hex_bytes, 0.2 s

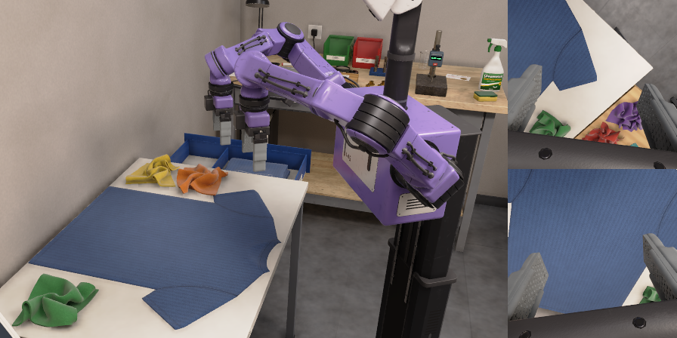R -83 633 1446, 0 100 0, 25 0 -97, 94. L 8 568 1164, 0 100 0, 26 0 -97, 94. Base. Camera 1159, 1 46 89, 100 -2 0

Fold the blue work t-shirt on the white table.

8008008008008008000008008008008008008000009107F1683
